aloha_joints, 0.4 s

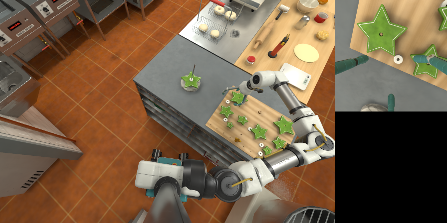R joints 97 67 -105 86 -82 70 53, 574 -371 93, 16 14 -98, -80 59 -5, 107, tips 0 -60 199, 51 30 199, -52 30 200. Torso joints 408. Base. Camera 43 -3 1027, 36 5 -93, 14 -99 -1
[1.701, 1.176, -1.837, 1.502, -1.436, 1.223, 0.927, 0.61, 0.000, -0.060, 0.199, 0.051, 0.030, 0.199, -0.052, 0.030, 0.200, 0.408, 0.000, 0.000, 0.000]

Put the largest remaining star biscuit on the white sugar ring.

[1.745, 1.334, -1.875, 1.445, -1.447, 1.287, 1.026, 0.61, 0.000, -0.060, 0.199, 0.052, 0.030, 0.199, -0.051, 0.030, 0.199, 0.408, 0.000, 0.000, 0.000]
